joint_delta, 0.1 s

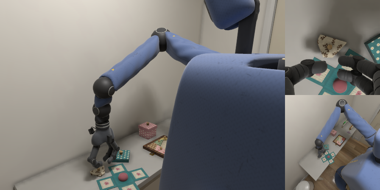R joints 112 -4 -112 114 -60 11 -84, 517 212 57, 0 -1 -100, 35 -94 1, 19, tips 0 -22 159, 15 20 160, -15 20 160. Torso joints 617. Base. Camera -230 486 578, 82 -52 -24, -53 -84 2

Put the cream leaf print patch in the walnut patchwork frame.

R492493494481502499492499t500500500i500500500m500500500 B500500500
